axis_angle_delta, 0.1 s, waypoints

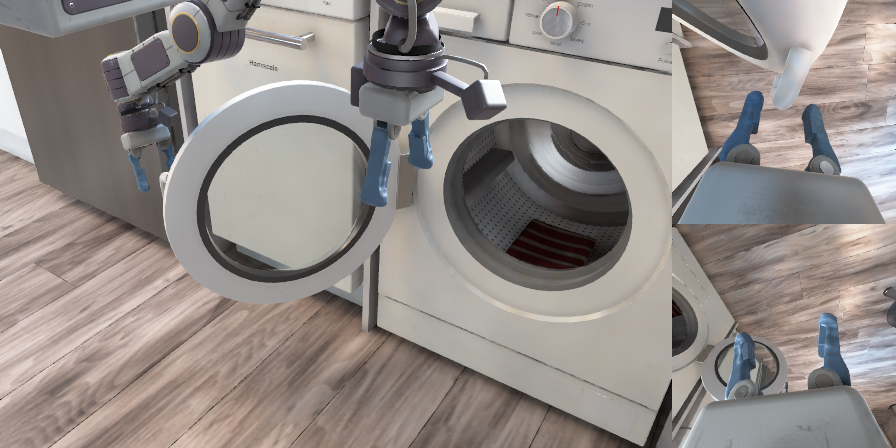R 311 20 535, 0 0 -100, 0 -100 0, 72. L -254 188 278, 42 -15 -89, -32 -95 0, 44. Camera 554 -432 809, -48 69 -54, 82 57 0

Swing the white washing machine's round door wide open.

right position: -0.1 0.1 0.0
left position: -3.3 1.3 5.0; rotation: 0.27 -0.61 0.75 0.3; gripper: 7.2
